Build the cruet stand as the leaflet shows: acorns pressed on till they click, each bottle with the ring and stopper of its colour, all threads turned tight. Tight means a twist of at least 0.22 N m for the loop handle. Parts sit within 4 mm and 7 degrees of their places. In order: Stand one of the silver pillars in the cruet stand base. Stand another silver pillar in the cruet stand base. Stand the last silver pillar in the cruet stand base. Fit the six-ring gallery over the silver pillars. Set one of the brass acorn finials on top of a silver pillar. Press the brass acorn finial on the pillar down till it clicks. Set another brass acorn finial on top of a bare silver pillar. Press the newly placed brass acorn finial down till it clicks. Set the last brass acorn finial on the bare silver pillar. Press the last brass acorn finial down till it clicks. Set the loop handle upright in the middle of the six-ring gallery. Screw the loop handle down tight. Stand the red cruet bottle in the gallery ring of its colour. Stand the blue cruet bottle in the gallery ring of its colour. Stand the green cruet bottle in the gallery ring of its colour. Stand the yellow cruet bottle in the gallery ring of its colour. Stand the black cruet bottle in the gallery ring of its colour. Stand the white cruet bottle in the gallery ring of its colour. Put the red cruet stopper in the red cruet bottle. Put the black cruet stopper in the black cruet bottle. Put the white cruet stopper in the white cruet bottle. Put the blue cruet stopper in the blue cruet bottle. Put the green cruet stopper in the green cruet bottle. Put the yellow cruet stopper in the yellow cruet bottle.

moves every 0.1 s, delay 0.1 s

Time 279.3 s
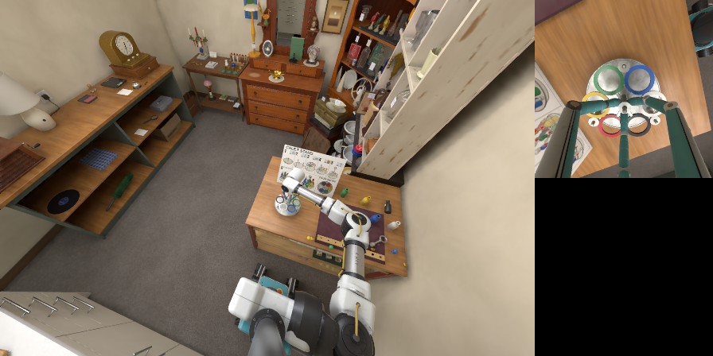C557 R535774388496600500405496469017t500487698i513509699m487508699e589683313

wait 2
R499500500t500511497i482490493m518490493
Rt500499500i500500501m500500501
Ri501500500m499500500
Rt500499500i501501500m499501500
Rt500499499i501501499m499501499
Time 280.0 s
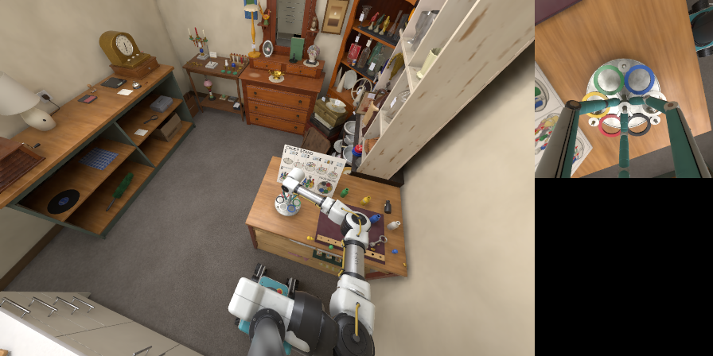C557 R535774388496600500405496469022t500485698i516510700m485509700e589683314

Rt500498500i501501500m498501500
R499499499t500492501i506503500m493503500
Rt500492501
Rt500494501
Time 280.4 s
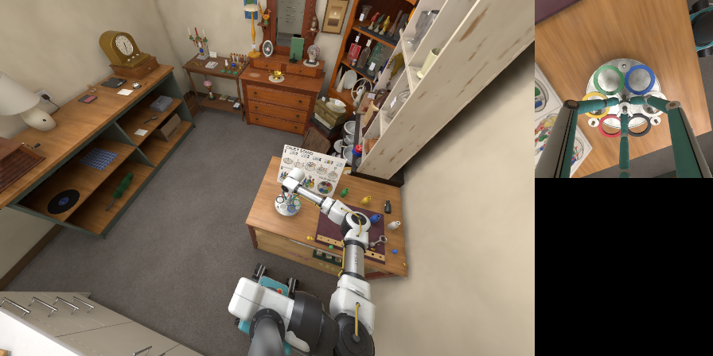C557 R535774388496600500405496469035t500477699i521513699m479512699e589683313

Ri501500500m499500500
R499492499
R499479499
R503466495500501500500e512481499
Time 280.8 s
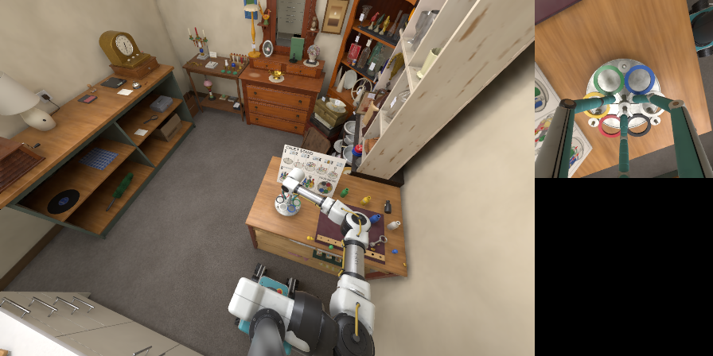C557 R535773388496600500405496469038t500475699i522513699m478513699e589683313

R510458488
R524461475
R541472460
R554485448500501499500
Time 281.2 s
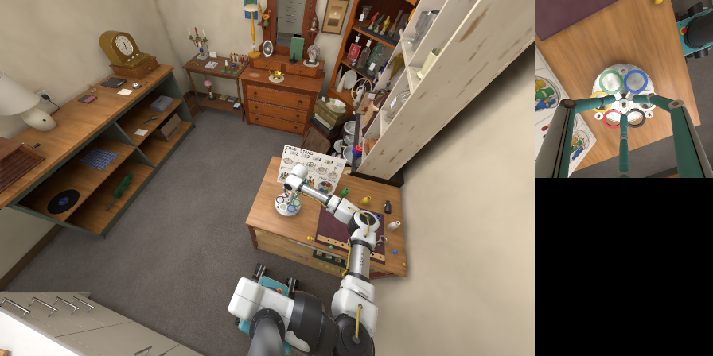C557 R540762383496600500405497470038t500475699i522513699m478513699e601676309

R561493441499502499500e565493449
R563497439e561493445
R562498439499502499500e557493440
R562500439e552494436
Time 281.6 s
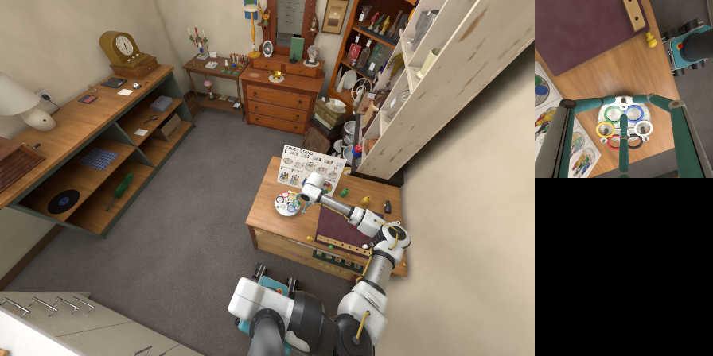C557 R562759362497600501404497472038t500475699i522513699m478513699e622674291

R561499440499502499500
R562500440
R562501440499501499500
R562504440499501499500
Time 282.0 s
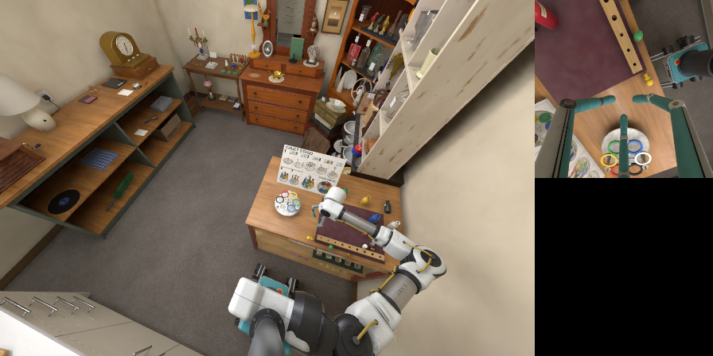C557 R581759345498600501404498473038t500475699i522513699m478513699e636672268

R561506440499502498500
R561511441e520490423
R560516441
R557524444500501499500
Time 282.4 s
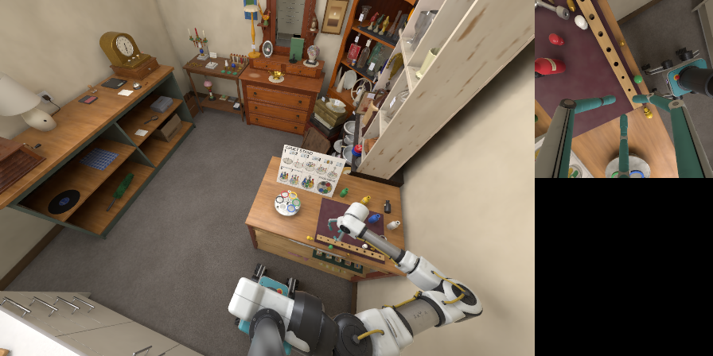C556 R602762326499600500403499475038t500475699i522513699m478513699e644669243

R551533449500502499500
R541541459
R528546472
R516542484
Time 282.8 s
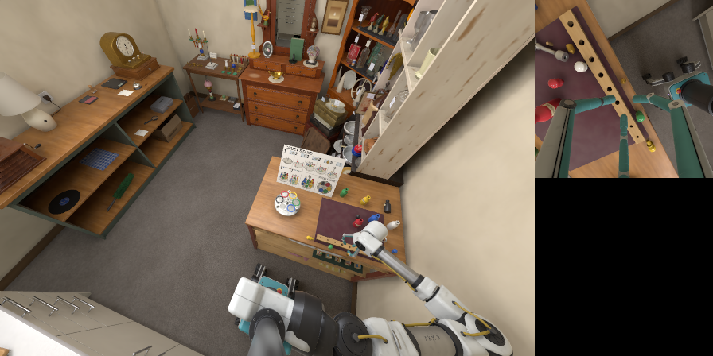C556 R619775309499600500403499477038t500475699i522513699m478513699e644670227

R507533493
R501521497500500499500
R499510499
hold
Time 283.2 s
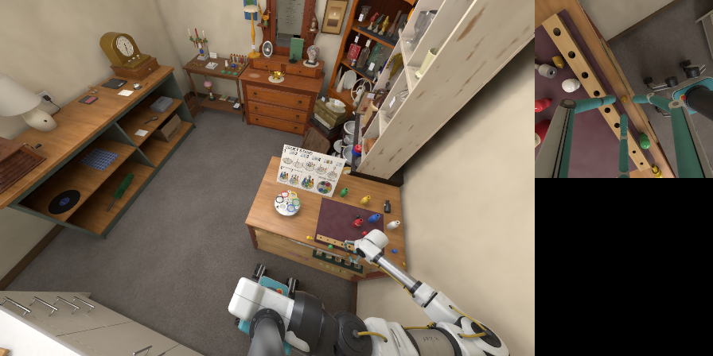C556 R621785307500600500403500477038t500475699i522513699m478513699e644673228

hold
hold
R499507499t500503500i498499500m502499500
R498514499t500505500i496498500m504498500
R498519499t500501500i499499500m501499500
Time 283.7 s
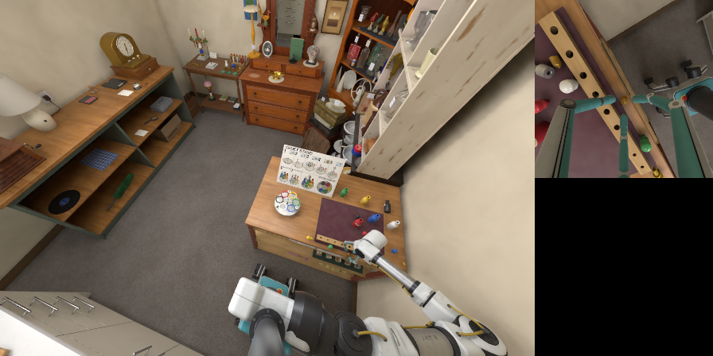C556 R621787307500600500403500477033t500478699i520512699m480512699e644674228

R498516500t500508498i490494497m510494497
R498511499t500501500i499499500m502499500
Rt500508498i491495497m509495497
Rt500512497i486492495m514492495
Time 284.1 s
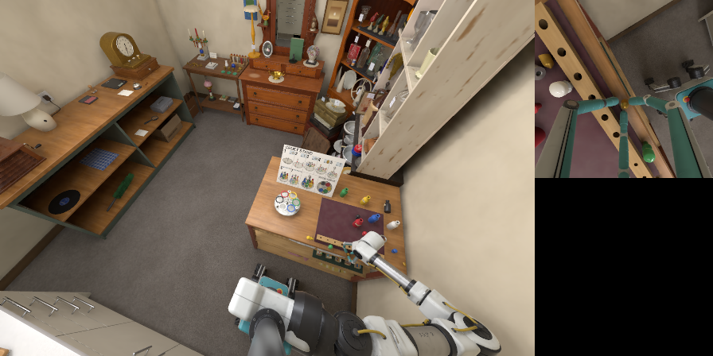C556 R622791308501600500403501477021t500482698i515509698m486508698e643675230

Rt500510497i488493496m511494496
R498502499t500492503i508505504m491505504
Rt500490504i511506504m489507504
Rt500497502i500500501m500501501
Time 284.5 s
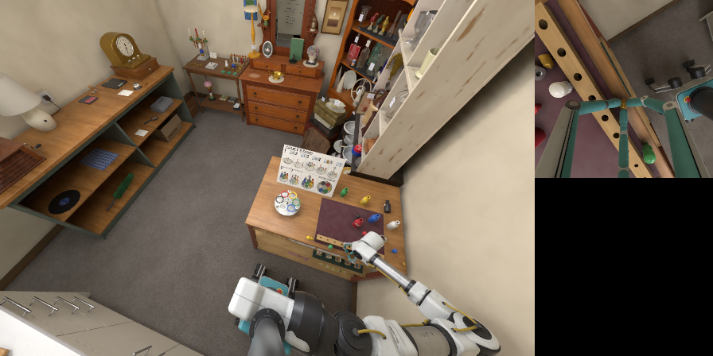C556 R622791308501600500403501477016t500486697i513508698m487507698e644675230

Rt500505499i486492495m511493496
Rt500512496i478487491m520487492
Rt500512496i483490493m517490493
R497497499i484492494
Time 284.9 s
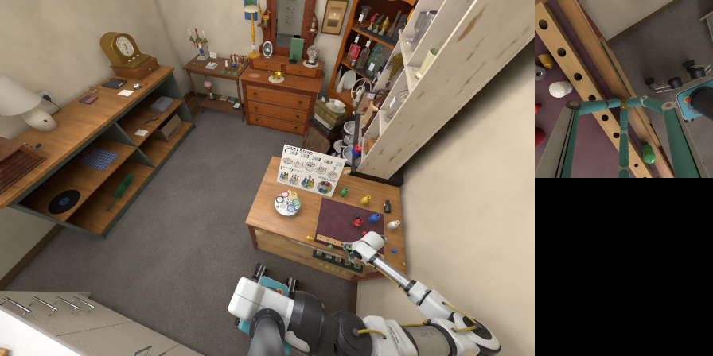C556 R622791308501600500403501477010t500487697i509504697m491505697e644675230

R496485499
R492473503
R483465511t500511497e502489503
R470466520e501493517
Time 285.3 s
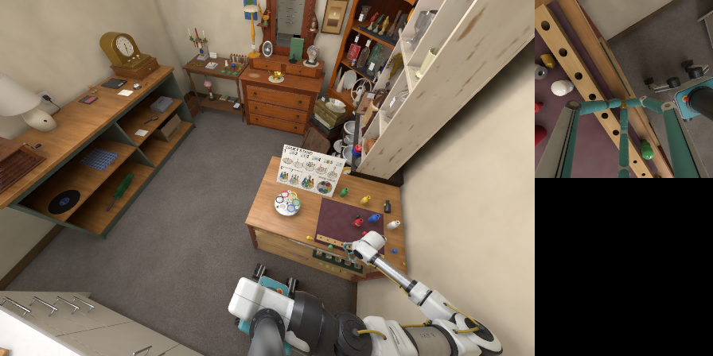C556 R620785309500600500403500477009t500488697i509505697m491506697e643673229

R455475531e499501534
R445482539e496508547
R438486543e492513556
R436487544e488513560
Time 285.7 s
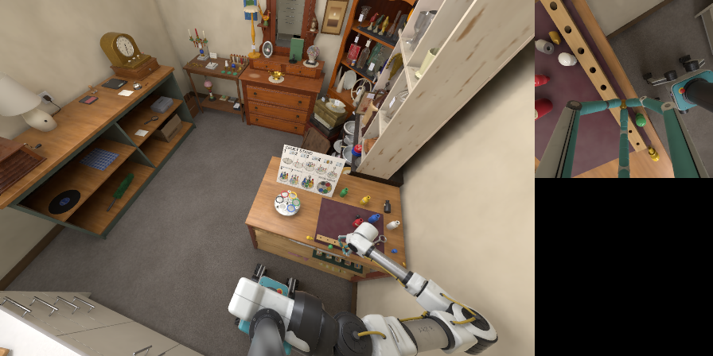C556 R604778320500600500403500477009t500488697i509505697m491506697e642675243

R435487544e485510561
R435488544
R436488544
R441489541
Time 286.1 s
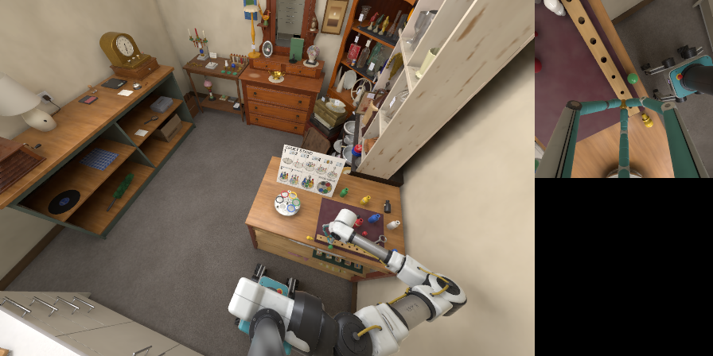C556 R585775333500600500403500477009t500488697i509505697m491506697e636679265

R448490535500500501500
R460492527
R471494519
R482496511
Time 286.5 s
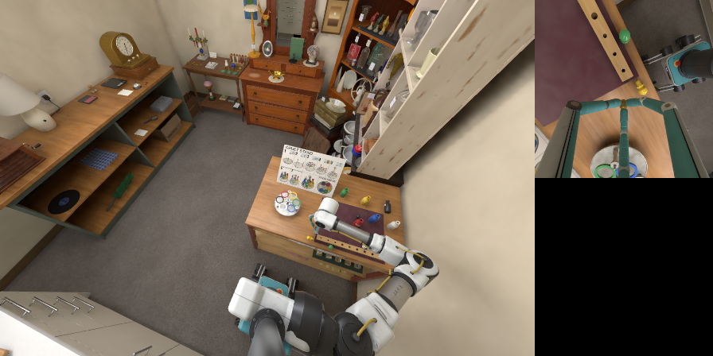C557 R568771345500600499403500477009t500488697i509505697m491506697e629681279

R490497505501500500500
hold
hold
hold
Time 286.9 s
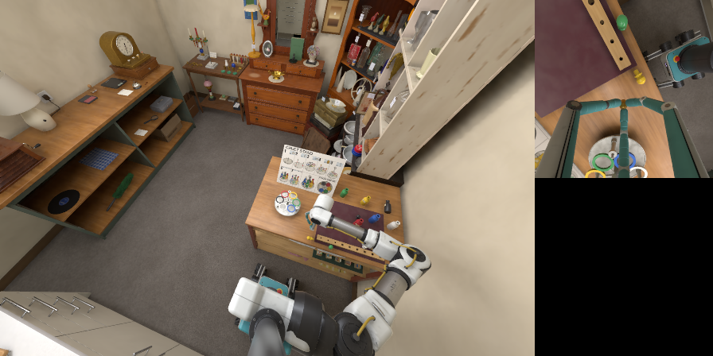C557 R566771346500600500403500477009t500488697i509505697m491506697e628681280

R489494507e495496509
R478489515m515490494e487495521
R461485528e475495536
R448486537
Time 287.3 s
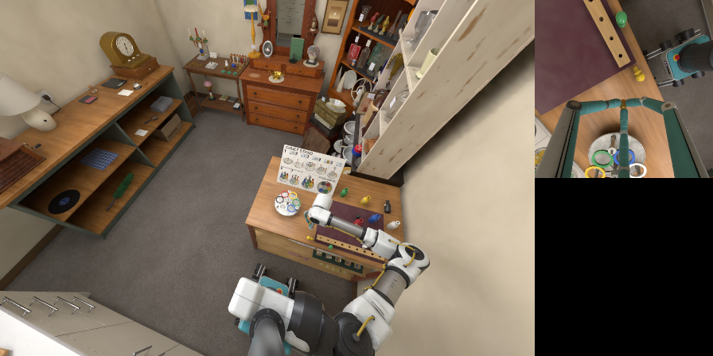C556 R560769351500600500403500477009t500488697i509505697m490505698e624680286

R439487543
R435489545
R435490545
R435491544
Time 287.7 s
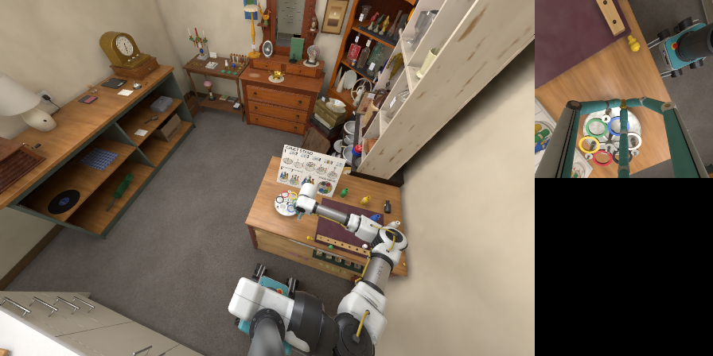C557 R540765365500600500403500477009t500488697i509505697m490505698e607681303

R438493543e440496540
R442495540e440496535
R453500533
R465505523
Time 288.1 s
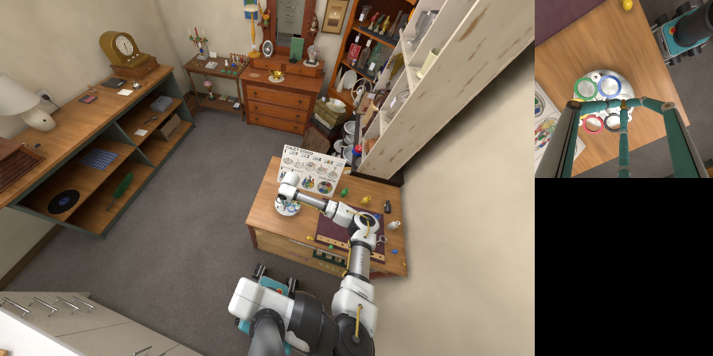C557 R523764377500600499403500477009t500488697i509505697m490505698e587679315

R480510513
R491512505
R497509501
hold
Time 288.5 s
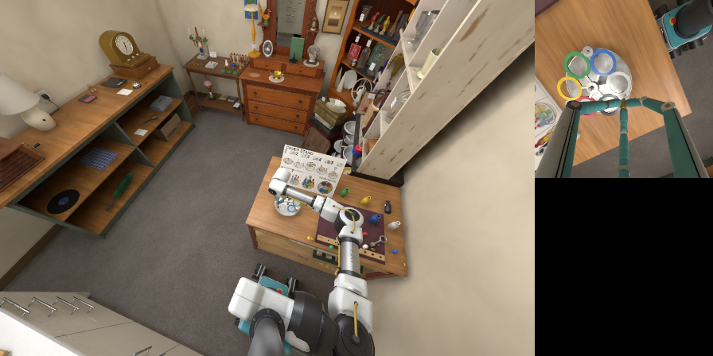C557 R517767381500600500403500477009t500488697i509505697m490505698e582682317

hold
hold
Ri486491494m516490493
hold
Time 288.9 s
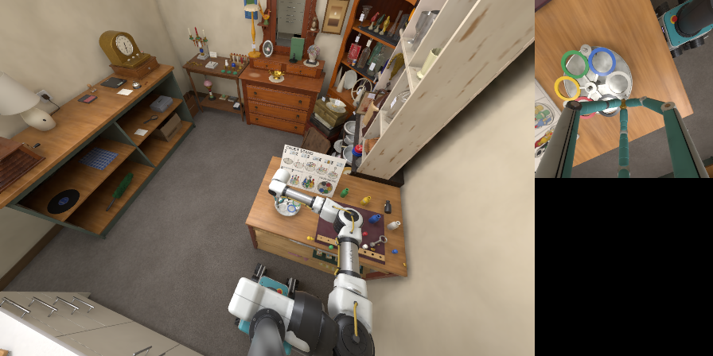C557 R517768382500600500403500477009t500488697i509504697m491505698e582682317

hold
R499501499
R498504499
R498506499
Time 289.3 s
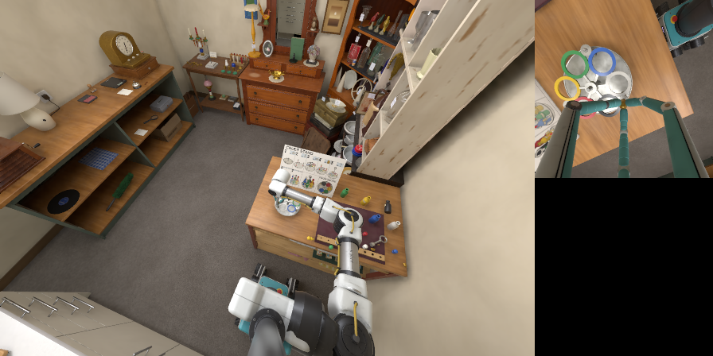C557 R517768382500600500403500477009t500488697i509504698m491505698e582682317

R498507499
R499506499500501499500
R499505499
hold
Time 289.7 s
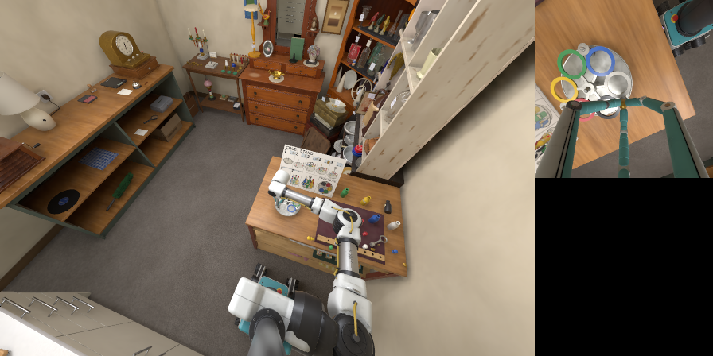C557 R517771382500600500403500478009t500488697i509504698m491505698e581684317

hold
R499500500
hold
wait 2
R499499499t500506498i492496497m508495497
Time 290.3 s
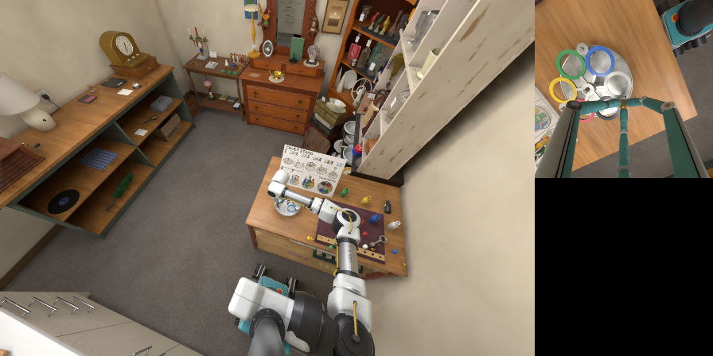C557 R517771382500600500402500478009t500488697i509504698m491505698e580684317

Rt500501500i499500500m500500501
Rt500499500i501500500m499500500
Rt500498500i501500500m499500500
Rt500498500i502501500m499501499
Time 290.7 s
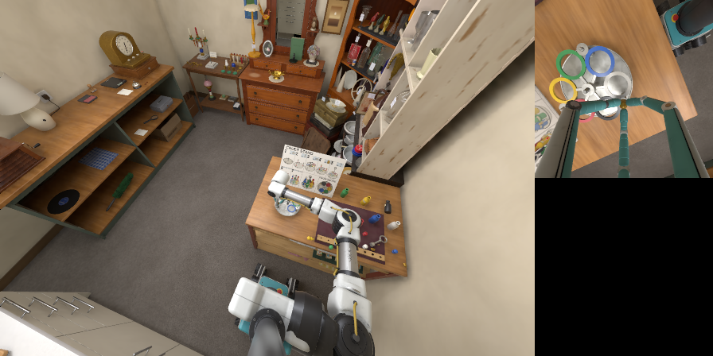C557 R517771382500600500402500478014t500485698i511506698m489506698e581684317

Rt500498500m499501500
Rt500499500
Rt500499500i503502500m497502500
R499495500t500498501i504503501m496502501
R500488500t500497501m496502501
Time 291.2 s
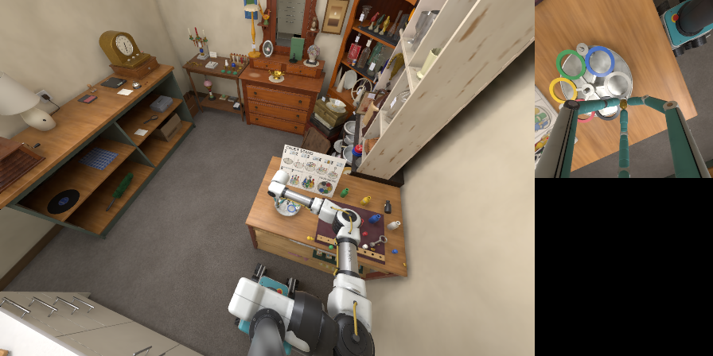C557 R517771382500600500402500478020t500483698i515508698m486508698e581684317

R500486500t500497501i502502501
R500489500t500498501m498501501
hold
Ri501501500
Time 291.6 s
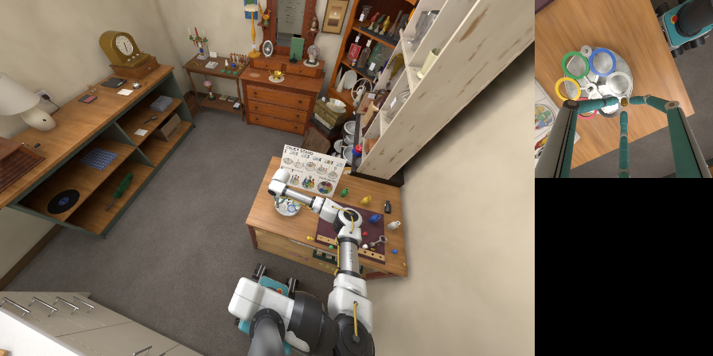C557 R517768382500600500402500478026t500480699i516509699m483510700e581682317

hold
hold
Rt500505500i496498500m505497500
hold
Rt500505500i496498500m505497500
